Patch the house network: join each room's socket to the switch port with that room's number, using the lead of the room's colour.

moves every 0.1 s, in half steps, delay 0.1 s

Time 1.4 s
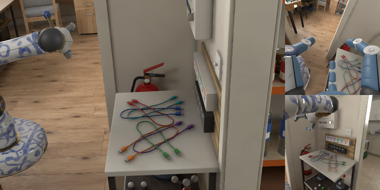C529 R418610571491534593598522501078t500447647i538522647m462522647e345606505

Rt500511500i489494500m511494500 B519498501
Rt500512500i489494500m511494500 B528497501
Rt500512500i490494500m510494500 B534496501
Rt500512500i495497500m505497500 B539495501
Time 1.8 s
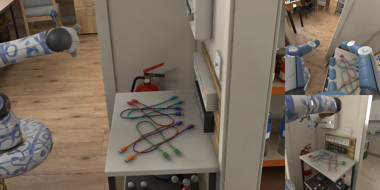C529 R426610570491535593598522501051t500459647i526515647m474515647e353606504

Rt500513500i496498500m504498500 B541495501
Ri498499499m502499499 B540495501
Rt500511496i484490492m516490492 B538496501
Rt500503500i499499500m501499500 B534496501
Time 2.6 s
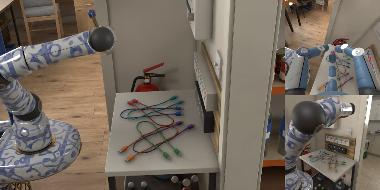C529 R457610567490534593598522502016t500481645i513507644m487507644e384606500

hold
hold
hold
E499501
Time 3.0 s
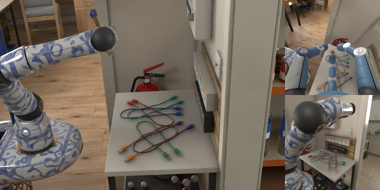C529 R457610567490534593598522502026t500479647i518510646m482510646e384606499

E484512
E457532
E429553
E415562
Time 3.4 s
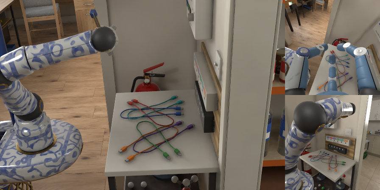C529 R457610567490534593598522502026t500479647i518510646m482510646e384606499

E424556
E451536
hold
hold
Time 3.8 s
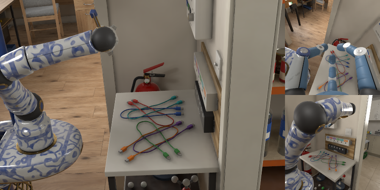C529 R457610567490534593598522502026t500479647i518510646m482510646e385606499

hold
hold
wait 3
R500498500
R498494502500504502500
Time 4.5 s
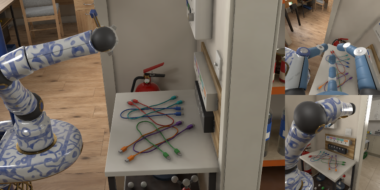C529 R457610567491534593598522502026t500479647i518510646m482510646e385606499

R494486503499508504500
R493480505497512505500
R493476509497514507500e472488513
R492474511497518509500e468488515
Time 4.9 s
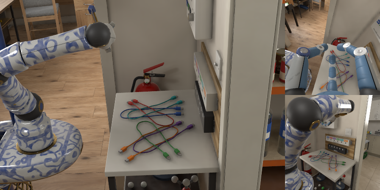C529 R456606568496536593597525495026t500479647i518510646m482510646e381604502

R490470514498522511500
R489468520498524512500
R492468524499526516500
R497470529499530518500
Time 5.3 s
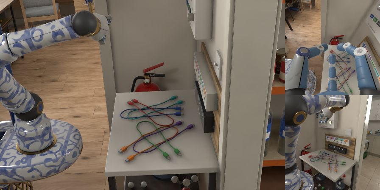C529 R454600571509538592592533478026t500479647i518510646m482510646e373600507

R501474534499534520500
R506482539500536524500e459472559
R515490542502538528500e464472569
R525500545505540532500e473474571
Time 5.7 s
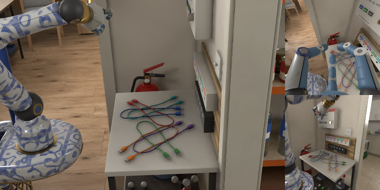C529 R456595580528542586572550452026t500479647i518510646m482510646e362592522

R535510543506544536500e482474576
R547522541508546539500e492476578
R556536535513548541500e504478578
R567550526517552542500e514480575
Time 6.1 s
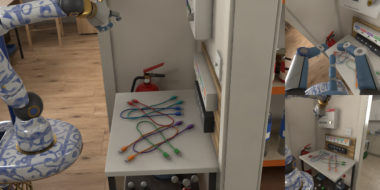C529 R467600589543548576534569437026t500479647i518510646m482510646e360587540

R575562514519556545500e528482571
R583570501526558547500e538486561
R593570485533562541500e547490551
R610550464543572528500e545494541
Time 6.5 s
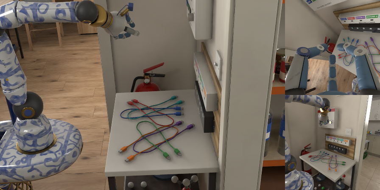C529 R483613590555552565486583445026t500479647i518510646m482510646e366584551

R623510436550584506500e533498529
R614474405546590486500e513500518
R582456381535590476500e496500513
R549460366525588478500e488500514
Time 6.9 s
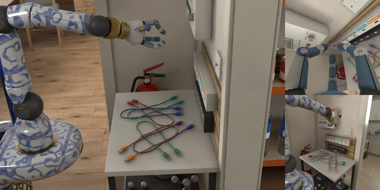C529 R509613573587534536465594494026t500479647i519510646m481510646e374583558

R520484357520588487500e490500514
R496522359512586500500e500500514
R481572367505580519500e522500511
R479612396499564535500e545500503
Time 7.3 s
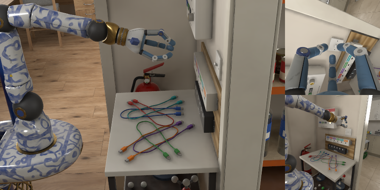C529 R512618537591531474476593527026t500479647i519510646m481510646e375583561

R484630428499542543500e559500488
R488624451501524542500e563502474
R488612465502514540500e557504464
R486598476506508536500e548506458
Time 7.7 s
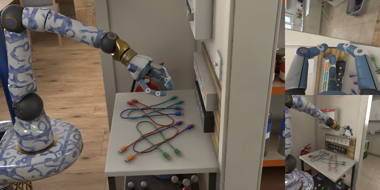C529 R508646524569557455455582535026t500479647i519510646m481510646e388583556

R483584481509506531500e537508454
R479572483511504529500e529508451
R478560489512502524500e521508452
R479546493513500520500e513508455
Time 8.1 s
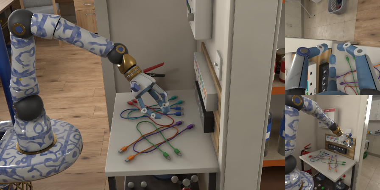C529 R504661520555572458442570542026t500479647i519510646m481510646e394585549

R479536495513500518500e507510458
R481528497512500514500e504510461
R484520499510500511500e501508467
R486514498508498509500e500506474
